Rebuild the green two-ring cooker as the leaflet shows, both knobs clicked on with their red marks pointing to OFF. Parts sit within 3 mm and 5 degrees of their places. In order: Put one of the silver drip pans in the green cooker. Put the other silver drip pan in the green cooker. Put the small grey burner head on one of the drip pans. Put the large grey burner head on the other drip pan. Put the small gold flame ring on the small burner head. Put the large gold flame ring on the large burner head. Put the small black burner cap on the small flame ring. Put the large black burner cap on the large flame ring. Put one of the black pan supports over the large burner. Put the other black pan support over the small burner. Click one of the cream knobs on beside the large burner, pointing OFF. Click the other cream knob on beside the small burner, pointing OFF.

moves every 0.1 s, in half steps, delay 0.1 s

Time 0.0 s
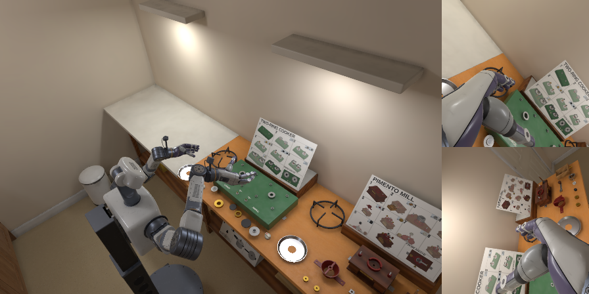C541 R501739487562515577570535437096t515488623i521606624m504606625r487607622l472604602e446727386 L430791578595526483490474404096t515512623i521394624m504394625r487393622l472396602e338838585

hold
R500496500 L500496500
R500488500e500488500 L500488500e500488500
R500476500e500476500 L500478500e498476499
R500466500e500464500 L500466500e497464498
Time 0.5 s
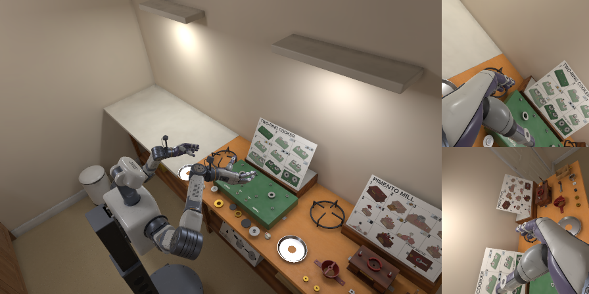C541 R501737487562515577570535437096t515488623i521606624m504606625r487607622l472604602e446726386 L430789578595526483490474404096t515512623i521394624m504394625r487393622l472396602e339837585

R498456499e500458500 L498456499e502456501
R500446500e497454500 L500446500e508448503
R500446500e497454500 L500448500e508450503
R500454500e500456500 L500454500e504456501
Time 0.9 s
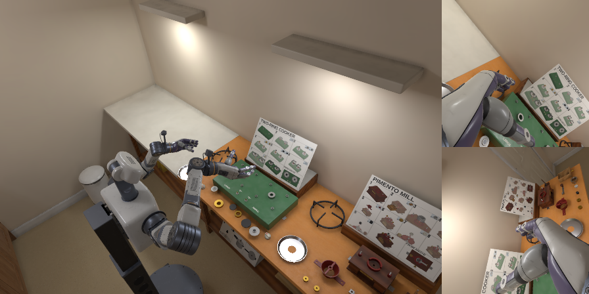C541 R501727487562515577570534437096t515488623i521606624m504606625r487607622l472604602e445718386 L430779578595526483490474404096t515512623i521394624m504394625r487393622l472396602e339829585

R500458500e500456500 L500456500e500458500
R500458500e500456500 L500456500e500456500
R500456500e500456500 L500456500e500454500
R500454500e500456500 L500456500e500456500
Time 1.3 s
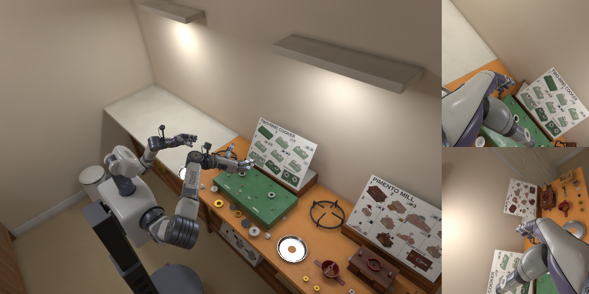C541 R501718487562515577570534437096t515488623i521606624m504606625r487607622l472604602e445709386 L430770578595526483490474404096t515512623i521394624m504394625r487393622l472396602e340819586

R500454500e500456500 L500454500e500456500
R500458500e500456500 L500458500e498458499
R500458500e500456500 L500458500e498458499
R500460500e500458500 L500458500e498458499
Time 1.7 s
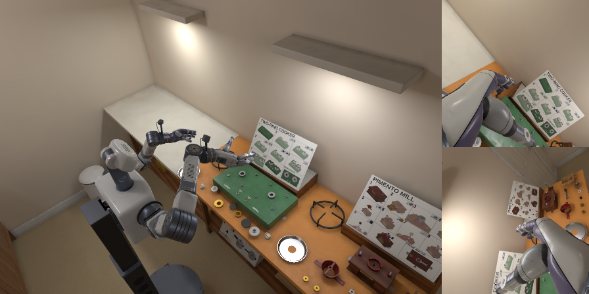C541 R501709487562516577570535437096t515488623i521606624m504606625r487607622l472604602e445700386 L430761578595526483490474404096t515512623i521394624m504394625r487393622l472396602e340810586

R500456500e500456500 L500456500e500456500
R500456500e500456500 L500456500e500454500
R500456500e500456500 L500456500e500456500
R500458500e500458500 L500458500e498458499
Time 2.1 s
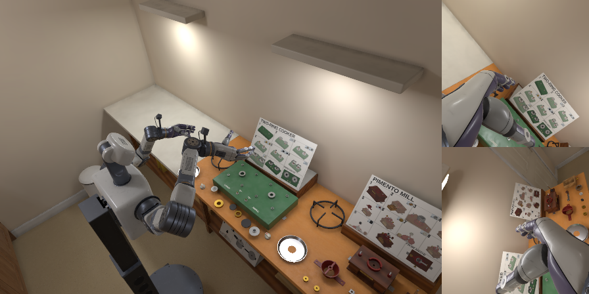C541 R501700487562515577570535437096t515488623i521606624m504606625r487607622l472604602e445691386 L430752578595526483490474404096t515512623i521394624m504394625r487393622l472396602e340801586

R500458500e500458500 L500458500e498458499
R500462500e503458500 L500462500e494460498
R500472500e503462500 L500472500e489466495
R500484500e503476500 L500484500e491480496
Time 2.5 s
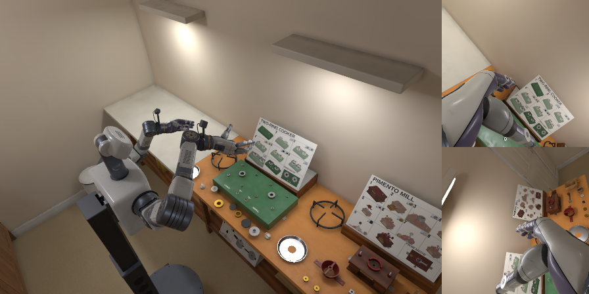C541 R500692487562515577570535437096t515488623i521606624m504606625r487607622l472604602e445682386 L430744578595526483490474404096t515512623i521394624m504394625r487393622l472396602e339793585

hold
hold
hold
hold
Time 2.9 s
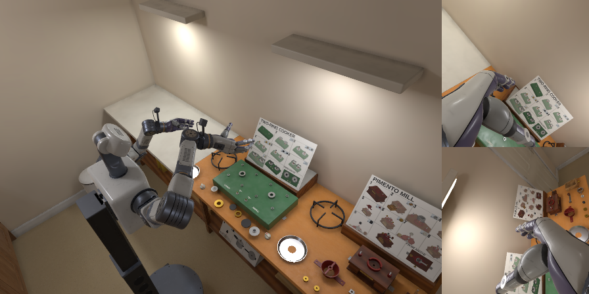C541 R501691487562515577570535437096t515488623i521606624m504606625r487607622l472604602e446679386 L430743578595526483490474404096t515512623i521394624m504394625r487393622l472396602e338790585

hold
hold
B500492500
B500478500
B500463500
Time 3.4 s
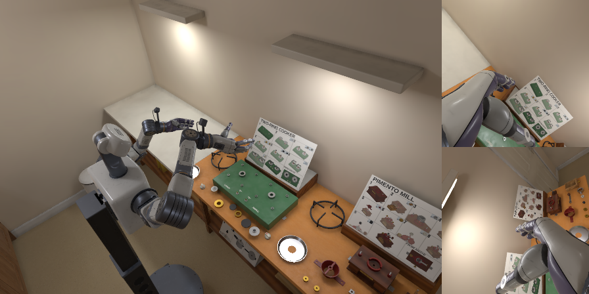C541 R500690487562515577570534437096t515488623i521606624m504606625r487607622l472604602e446679385 L430743578595526483490473404096t515512623i521394624m504394625r487393622l472396602e339790584

B500452500
B501446500
B501446500
B500452500
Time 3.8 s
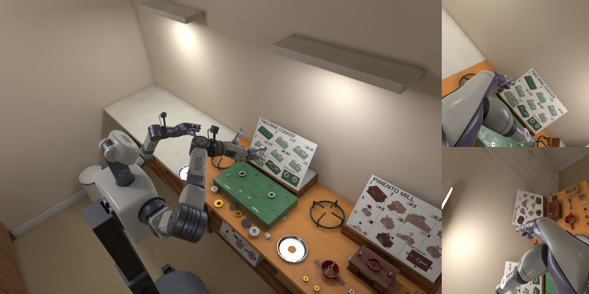C541 R514690471562515577570535437096t515488623i521606624m504606625r487607622l472604602e459679371 L443742562595526483490474404096t515512623i521394624m504394625r487393622l472396602e351790570

B500464500
B500479500
hold
hold
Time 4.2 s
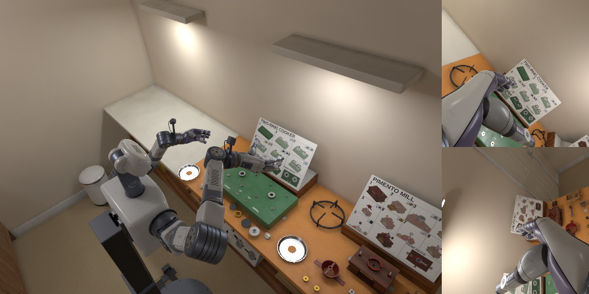C541 R526691457562515577570535437096t515488623i521606624m504606625r487607622l472604602e470679358 L455742549595526483490474404096t515512623i521394624m504394625r487393622l472396602e362790557

hold
hold
hold
hold
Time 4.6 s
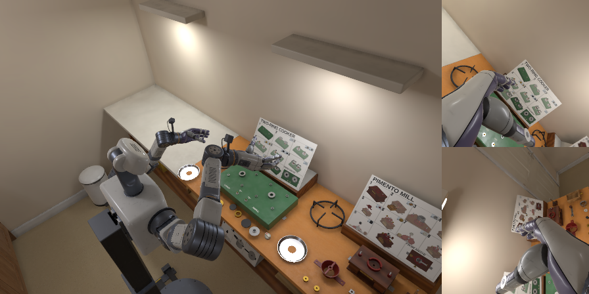C541 R523690460562516577570534437096t515488623i521606624m504606625r487607622l472604602e469679358 L453743551595526483490473404096t515512623i521394624m504394625r487393622l472396602e362790557

hold
hold
hold
hold
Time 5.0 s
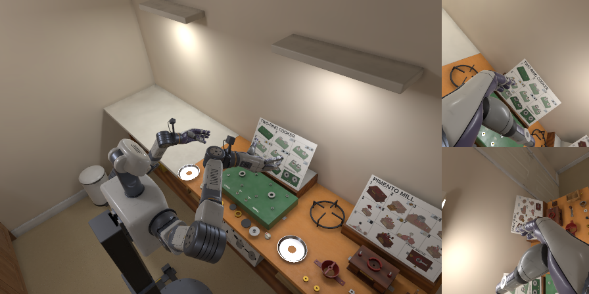C541 R525690458562515577570535437096t515488623i521606624m504606625r487607622l472604602e470679358 L454742550595526483490474404096t515512623i521394624m504394625r487393622l472396602e362790557

hold
R502502497502500501500
R504510498504498505500
R506520502506496512500
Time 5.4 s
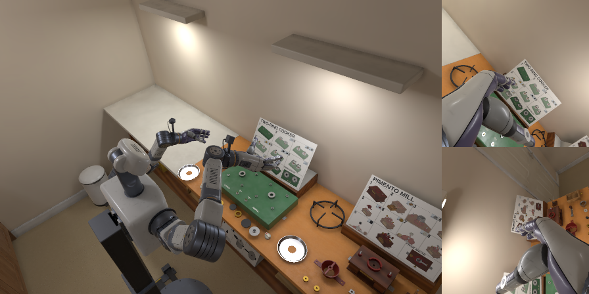C541 R524690459562515577570535437096t515488623i521606624m504606625r487607622l472604602e470679358 L454742550595526483490474404096t515512623i521394624m504394625r487393622l472396602e362790557

R509530504510496520500
R511542505516496529500
R511552505521494535500
R510560507528492543500e528542481
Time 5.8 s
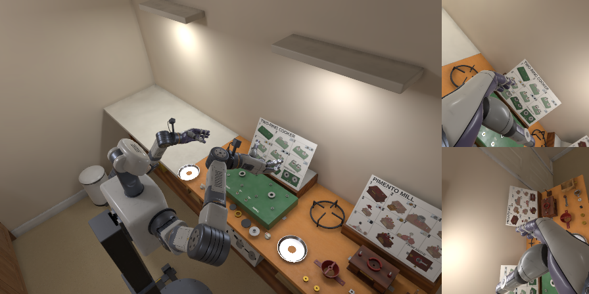C541 R526696460558518580566548442096t515488623i521606624m504606625r487607622l472604602e473683357 L454742550595526483490474404096t515512623i521394624m504394625r487393622l472396602e362790557

R509566509532492548500e529548477
R505570514537492554500e535558476
R501572516543492561500e536570474
R497570518550494568500e536580471
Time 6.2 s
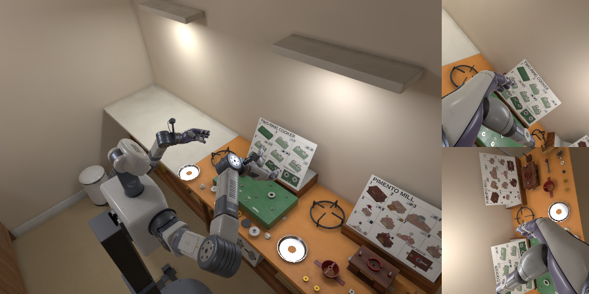C541 R527710462547517587547578459096t515488623i521606624m504606625r487607622l472604602e480692353 L454742550595526483490474404096t515512623i521394624m504394625r487393622l472396602e362790557

R495566516555496574500e533588472
R497558515558500579500
R499552512563504583500
R506544509567508588500
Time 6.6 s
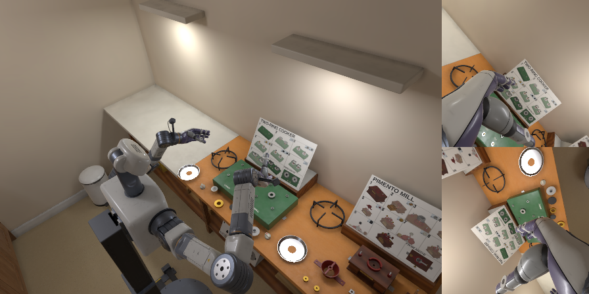C541 R526723466539505592499600495096t515488623i521606624m504606625r487607622l472604602e486710347 L454742550595526483490474404096t515512623i521394624m504394625r487393622l472396602e362790557

R516538502571512593500
R529534491572518594500
R544536480574524598500
R555544468572530602500
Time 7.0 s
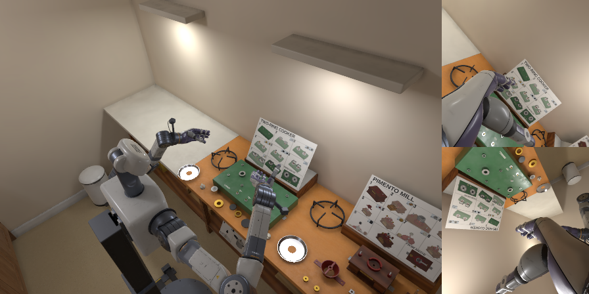C541 R529730466550490586442570542096t515488623i521606624m504606625r487607622l472604602e489734342 L454742550595526483490474404096t515512623i521394624m504394625r487393622l472396602e362790557

R567558455571534603500e465626490
R576578444570536605500e453624490
R578602433567540605500e442618495
R574626425563542607500e433616501
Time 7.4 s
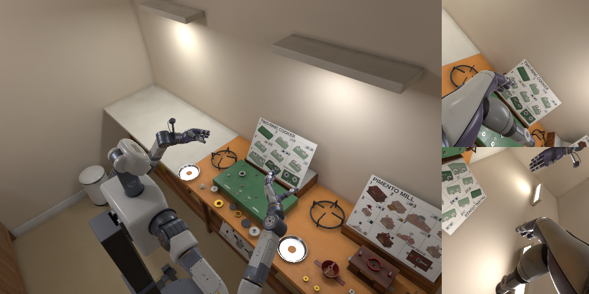C541 R544742457574498567433488574096t515488623i521606624m504606625r487607622l472604602e482760340 L454742550595526483490474404096t515512623i521394624m504394625r487393622l472396602e362790557

R563652420562546609500e422610505
R544674418557546608500
R522686422554544606500
R503692428558546611500
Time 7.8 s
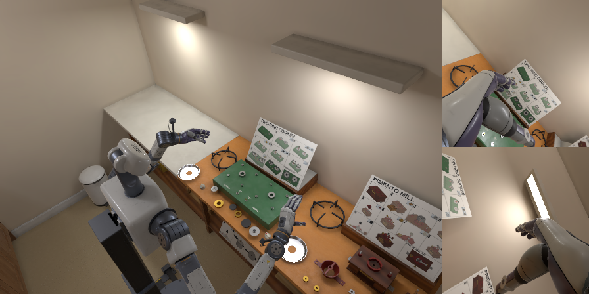C541 R557774440579536549494425566096t515488623i521606624m504606625r487607622l472604602e467782340 L454742550595526483490474404096t515512623i521394624m504394625r487393622l472396602e362790557

R489680437567550615500
R481652452573552614500
R481618469572550604500e453552535
R483586483569546589500e469538532
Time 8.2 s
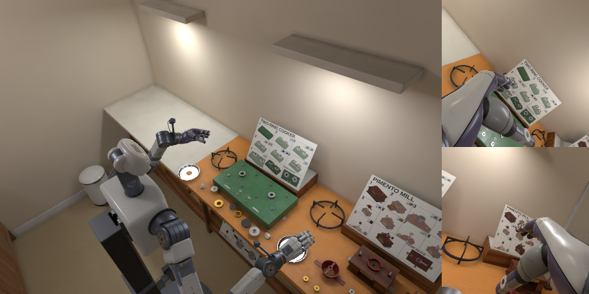C541 R555811427551569552572433518096t515488623i521606624m504606625r487607622l472604602e450798345 L454742550595526483490474404096t515512623i521394624m504394625r487393622l472396602e362790557

R481566491561540576500e478532531
R478556499554536569500e480530530
R478548504545534560500e484526528
R478542506540530554500e487522525
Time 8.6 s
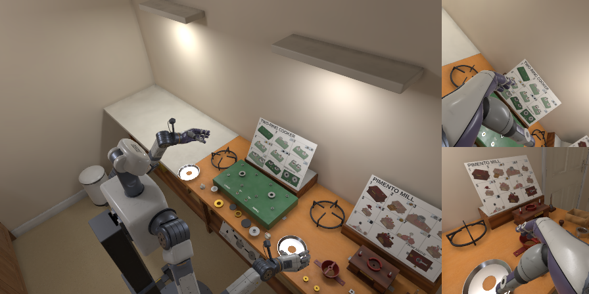C541 R550827426528565571596488473096t515488623i521606624m504606625r487607622l472604602e444805352 L454742550595526483490474404096t515512623i521394624m504394625r487393622l472396602e362790557

R477534508534526545500e489518522
R479530509529522538500e490514517
R481524509524516532500
R487518508517512525500
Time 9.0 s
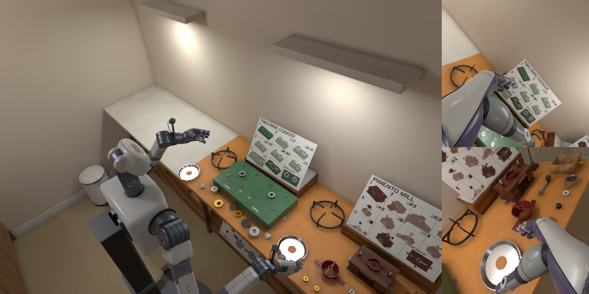C541 R545834428523554581586529457096t515488623i521606624m504606625r487607622l472604602e441809357 L454742550595526483490474404096t515512623i521394624m504394625r487393622l472396602e362790557

R491512506510508517500
R495506504506504509500
hold
hold
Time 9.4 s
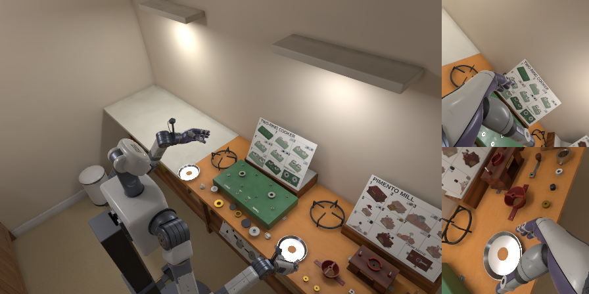C541 R543837429521549585578544455096t515488623i521606624m504606625r487607622l472604602e441811359 L454742550595526483490474404096t515512623i521394624m504394625r487393622l472396602e362790557

R507502500495500504500t500503501i500497501m500496500r500497500l500498501 L490516510496500505500t500497501i500503501m500504500r500504500l500502501
R514504501490500510500t500512501i500488501m500488500r500488500l500491505 L481532523496498509500t500489501i500512501m500512500r500512500l500509505
R519506504488500513500m500488500r500488500l500492504 L469550539492496514500t500488501m500512500r500512500
R519506504488500513500t500512500i500489500m500488500r500489500l500493503 L462560546491496519500t500488500i500511500m500512500r500512500l501507503
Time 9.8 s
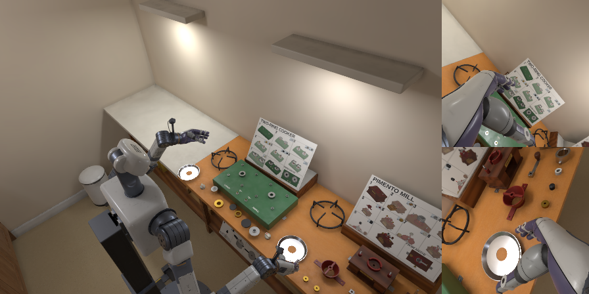C541 R544837429519552583576545454093t515493624i521600626m504601625r488602622l472601604e444811359 L452746552594529483491472404093t515508624i521400626m504399625r488399622l472399604e358791557

R522506504488500513500t500511500i500489500m500488500r500488500l501489503 L454572553489496522500t500489500i500511500m500512500r500512500l501511503
R520506502488500513500t500513500i500488500m500488500r500488500l500487502 L452576556488494523500t500488500i500512500m500512500r500512500l500512502
R520506502488500513500t500513500i500489500m500488500r500488500l500489500 L451580558487494525500t500488500i500511500m500512500r500512500l499511500
R519508504488500513500t500511500i500489500m500488500r500488500 L449580560487494525500t500489500i500511500m500512500r500512500e426492486
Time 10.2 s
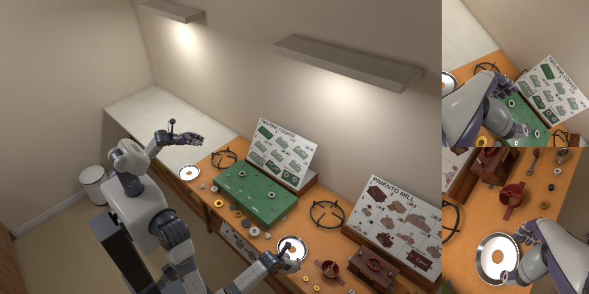C541 R548839430514561578572548450061t515509625i521584626m504585625r488585622l473585611e452809361 L443760563590540483499464407061t515492625i521416626m504416625r488415622l473415610e343792554

R522508504488500513500t500510500i500488500m500488500r500488500l499492499 L451580561488494523500t500490500i500512500m500512500r500512500l500509499
R522508504488500513500t500509500i500487500m500488500r500488500l499489500 L451582561490494525500t500491500i500513500m500512500r500512500l500512500
R522508504488500513500t500510500i500494500m500495500r500495500l500494500 L451582561488496526500t500490500i500506500m500505500r500505500l500506500
R521508505488500513500t500503500i500495500m500495500r500495500l500495500e545484513 L449580560487496525500t500498500m500502500r500504500l500505500
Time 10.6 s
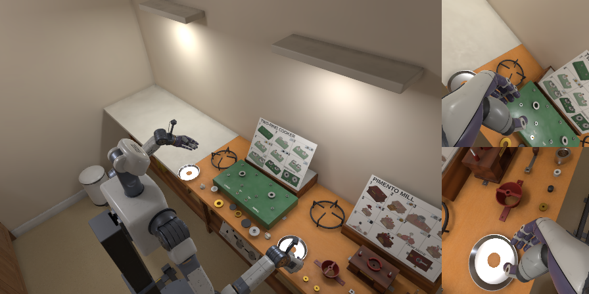C541 R552841430508568573567550446032t515522625i521569626m504569626r488570622l472572609e461808364 L432777575583554482509456411033t515479625i521431626m504431626r488431622l472428609e330791550

R521506505488500513500t500504500 L449582560487494525500t500493498i500506498m500503499
R520506502488500513500t500503499i500496499 L451582561487494525500t500497500i500503500m500503500
R520508502488500513500t501509498i500495499m500497499 L451582561488494526500t501491498i500505499m500502499
R522508504488500513500t500501500i500501500m500500499 L451582561488494526500t502483495i500508498m500504499
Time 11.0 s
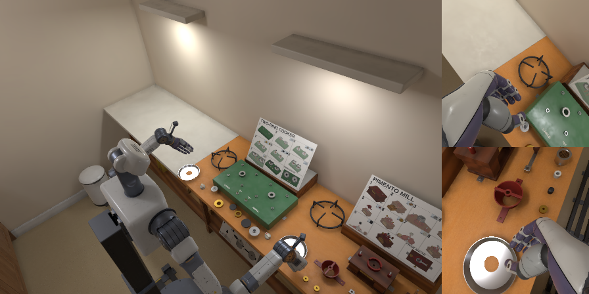C541 R556843431501574567563552441021t515528624i521564625m504564626r488565622l472567609e470805368 L422794587573565479520450416020t515471624i521437625m504435625r488435622l472433609e322789549

R522508504488500513500m500501500 L451582561490494525500t500501500i500498500m500500501
R522508504488500513500 L451580561488494523500t499507502m500499501
R522508504488500513500 L452582559488494523500
R520506502488500513500 L452582559488494526500
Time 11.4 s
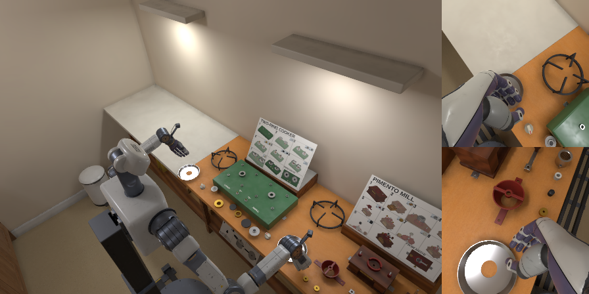C541 R560845431494580560558552437020t515530624i521564625m504564625r488565622l472567609e478802374 L411812599562575475532447421016t516467623i521437625m504436625r488435622l472433609e321787549

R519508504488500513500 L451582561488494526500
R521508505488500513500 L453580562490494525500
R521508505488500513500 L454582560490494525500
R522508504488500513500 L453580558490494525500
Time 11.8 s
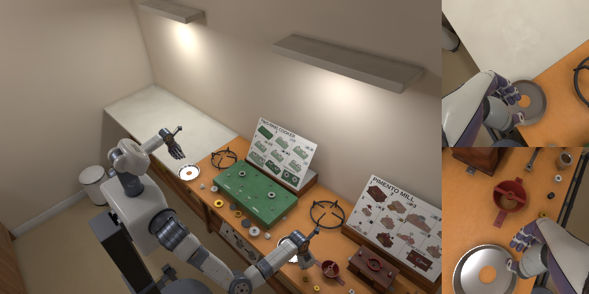C541 R564847432486584553552552432020t515529624i521565625m504564625r488565622l472567609e485799381 L400829611549582470544447428020t515470624i521436625m504436625r488435622l472433609e325786552

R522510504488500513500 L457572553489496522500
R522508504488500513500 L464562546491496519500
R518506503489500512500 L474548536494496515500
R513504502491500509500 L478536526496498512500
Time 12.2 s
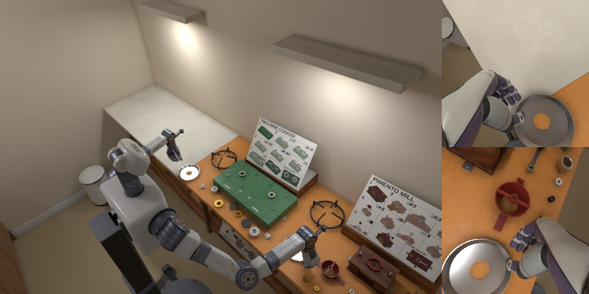C541 R568848432478586546548551428020t515529624i521565625m504564625r488565622l472567609e493795390 L391844622537585464554448434020t515470624i521436625m504436625r488435622l472433609e335787556

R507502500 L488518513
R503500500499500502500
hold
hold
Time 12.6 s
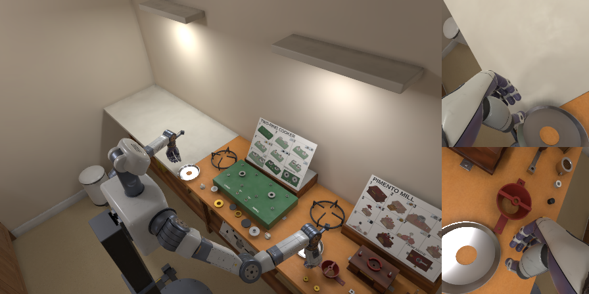C541 R570849433474587542546550426020t515529624i521565625m504564625r488565622l472567609e496792394 L388849625533586462557450435020t515470624i521436625m504436625r488435622l472433609e339786558

hold
R504506501500514500500 L503506500
R510512500500530500500 L505512496
R514514498500536500500 L507516493
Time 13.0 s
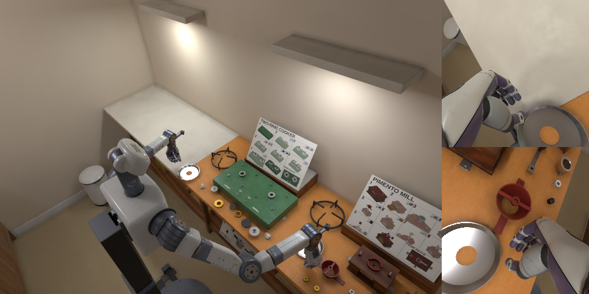C541 R570849433475587543543550425020t515529624i521565625m504564625r488565622l472567609e496792395 L388849625533587463557450435020t515470624i521436625m504436625r488435622l472433609e339787557

R514514498500536500500 L507516493
R514512498500536500500 L507516493
R514514501500536500500 L505514494
R516514499498538499500 L504512495
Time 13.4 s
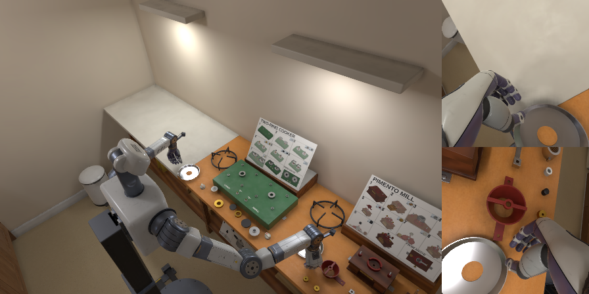C541 R574852432487587548522550416020t515529624i521565625m504564625r488565622l472567609e497791399 L389852624533587463557450435020t515470624i521436625m504436625r488435622l472433609e340788557

R513512499498534499500 L502508497
R507506500500522500500
R503502500 L501502498
hold
